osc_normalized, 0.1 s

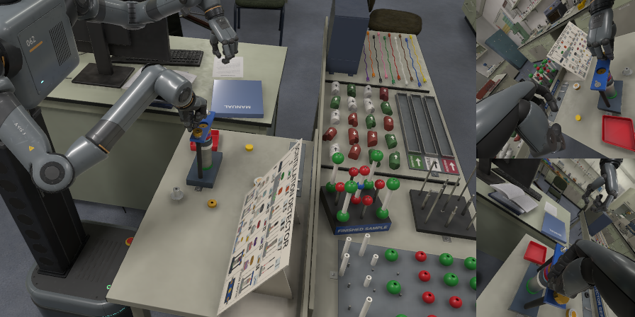R 503 29 224, 0 0 -100, 17 99 0, 0, tips 17 39 124, 24 51 125, 6 47 123, -13 40 63. L 545 292 313, 1 0 -100, -77 64 -1, 11, tips 17 -27 107, 26 -65 109, 6 -44 75, -13 -40 66. Base. Camera 814 -924 958, -13 74 -66, 98 18 2

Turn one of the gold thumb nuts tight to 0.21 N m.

[0.048, 0.014, 0.002, 0.000, 0.000, 0.000, 1.00, 0.000, 0.000, 0.000, 0.000, 0.000, 0.000, 0.000, -0.010, 0.000, 0.000, 0.000, 0.000, 0.000, 0.000, 0.000, 0.000, 0.000, 0.000, 0.76, 0.000, 0.000, 0.000, 0.000, 0.000, 0.000, 0.000, 0.000, 0.000, 0.000, 0.000, 0.000, 0.001, 0.000, 0.001]
